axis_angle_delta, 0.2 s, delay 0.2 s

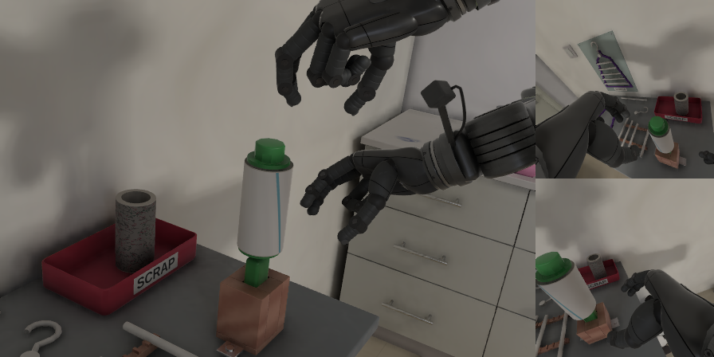R 472 8 856, 35 59 -72, 86 -51 0, 69, tips 15 4 125, 24 88 125, 6 89 126, -10 40 66, -22 39 59. L 448 110 1035, 30 -8 -95, -70 -69 -16, 48, tips 15 -15 124, 24 -78 126, 6 -78 125, -10 -40 66, -22 -39 60. Base. Camera 164 641 1188, 50 -78 -38, -82 -57 10

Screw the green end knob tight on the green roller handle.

done
